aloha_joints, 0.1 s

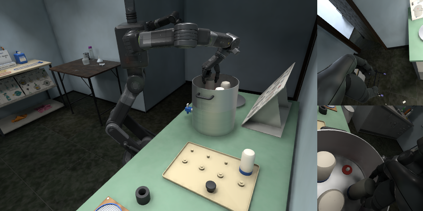R joints 102 44 -113 83 119 -108 -150, 404 -303 244, 0 1 -100, -99 -12 0, 29, tips 15 16 124, 14 76 125, 7 43 74, -10 41 65, -22 39 59. L joints 65 83 -49 130 72 -78 47, 385 331 339, 0 0 -100, -100 0 0, 26, tips 15 -26 124, 24 -67 125, 6 -67 125, -10 -41 66, -21 -39 60. Torso joints 367. Base. Camera 143 -1261 641, -3 88 -48, 100 -2 -8
[1.142, 1.451, -0.856, 2.272, 1.252, -1.368, 0.813, 0.27, 0.015, -0.026, 0.124, 0.024, -0.067, 0.125, 0.006, -0.067, 0.125, -0.010, -0.041, 0.066, -0.021, -0.039, 0.060, 1.776, 0.765, -1.979, 1.456, 2.073, -1.883, -2.613, 0.30, 0.015, 0.016, 0.124, 0.014, 0.076, 0.125, 0.007, 0.043, 0.074, -0.010, 0.041, 0.065, -0.022, 0.039, 0.059, 0.367, 0.000, 0.000, 0.000]

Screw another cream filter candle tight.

[1.142, 1.451, -0.856, 2.272, 1.252, -1.368, 0.813, 0.27, 0.015, -0.026, 0.124, 0.024, -0.068, 0.125, 0.006, -0.067, 0.125, -0.010, -0.041, 0.066, -0.021, -0.039, 0.059, 1.776, 0.764, -1.980, 1.455, 2.072, -1.884, -2.607, 0.14, 0.016, 0.023, 0.124, 0.016, 0.070, 0.125, 0.007, 0.043, 0.072, -0.010, 0.041, 0.065, -0.021, 0.039, 0.058, 0.367, 0.000, 0.000, 0.000]
